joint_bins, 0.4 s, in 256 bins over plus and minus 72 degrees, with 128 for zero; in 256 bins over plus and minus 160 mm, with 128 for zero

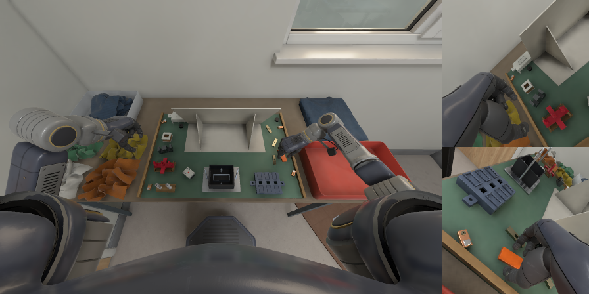R joints 62 58 -86 59 98 -86 -105, 447 -316 828, 0 1 -100, -16 99 1, 20, tips 15 22 124, 15 71 125, 6 43 74, -10 40 66, -21 39 60. L joints 86 55 -67 129 60 -92 17, 386 291 1050, 0 0 -100, -99 14 0, 28, tips 15 -17 124, 15 -76 126, 6 -44 74, -10 -40 66, -21 -39 60. Torso joints 627. Base. Head 0 58. Camera 102 0 1473, 53 0 -85, 0 -100 0

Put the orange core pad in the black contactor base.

128 128 128 127 128 129 127 50 128 129 128 128 128 128 128 128 128 128 128 128 128 128 128 128 128 128 128 128 128 128 72 128 128 128 128 128 128 128 128 128 128 128 128 128 128 128 128 128 128 128 128 128
